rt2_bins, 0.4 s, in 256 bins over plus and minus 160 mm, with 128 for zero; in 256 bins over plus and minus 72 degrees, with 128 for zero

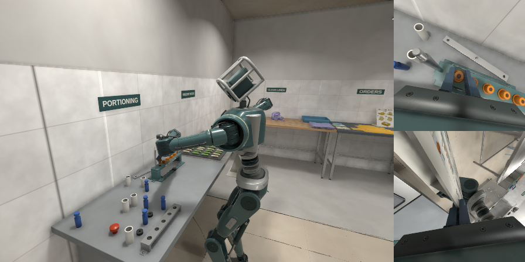R 108 -409 187, -40 61 -68, -87 -1 50, 2. L 555 82 140, 56 10 -82, 17 -99 -1, 23. Base. Camera -145 1074 638, 38 -89 -25, -92 -39 1

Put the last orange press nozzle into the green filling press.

0 128 128 128 128 128 128 254 128 128 124 128 128 128 213 128 128 128
